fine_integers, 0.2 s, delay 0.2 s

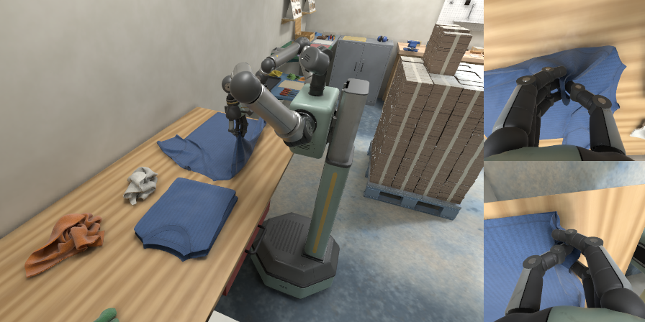R 356 -243 933, -18 -1 -98, -98 3 18, 0, tips 0 5 138, 23 -9 140, 0 19 150, -23 -9 140. L 347 200 1020, -16 -2 -99, 25 97 -7, 2, tips 0 7 143, 23 -6 145, 0 -12 147, -23 -6 145. Base. Camera -97 1263 1635, 31 -77 -55, -92 -39 3
35553,-24320,93264,20918,-21548,-1756,0,0,471,13839,2303,-880,13963,0,1874,14955,-2303,-937,13970,34679,19976,101988,-3822,-29568,684,199,0,727,14313,2303,-612,14521,0,-1243,14711,-2303,-565,14531,0,0,0

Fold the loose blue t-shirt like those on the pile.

37258,-24440,92758,21278,-21924,-1049,0,0,1939,12814,2303,-900,13960,0,-1126,13749,-2303,-1027,13924,39526,20102,100257,-4012,-30819,415,53,0,80,14032,2303,-492,14461,0,-500,14442,-2303,-426,14495,11,1,0
